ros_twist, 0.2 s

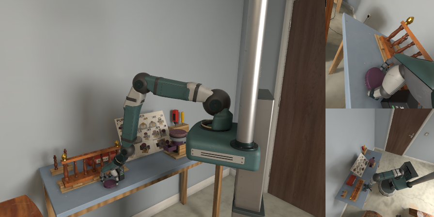R 599 38 16, 1 -8 -100, 99 16 0, 42, tips 15 7 124, 15 84 125, 7 44 67. Base. Camera -46 893 684, 35 -91 -23, -93 -37 0

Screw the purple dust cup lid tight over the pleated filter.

twist: {linear: {x: 0.001, y: 0.001, z: 0.028}, angular: {x: 0.00, y: 0.00, z: 0.00}}
gripper: {position: 0.027}
thumb: {thumb_x: 0.001, thumb_y: 0.005, thumb_z: 0.004}
index: {index_x: 0.000, index_y: 0.000, index_z: 0.000}
middle: {middle_x: 0.000, middle_y: 0.000, middle_z: -0.007}
cmd_vel: {linear: {x: 0.000, y: 0.000}, angular: {z: 0.00}}
